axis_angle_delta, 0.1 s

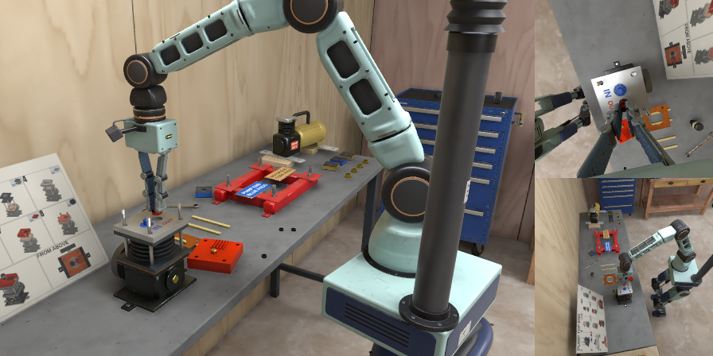R 502 224 211, 0 0 -100, 98 21 0, 10. Base. Camera -294 757 605, 63 -70 -34, -74 -67 2

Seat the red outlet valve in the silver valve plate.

position: 0.0 0.0 -0.4; rotation: 0.55 -0.81 0.21 0.2; gripper: 0.1
base: 0.0 0.0 0.0
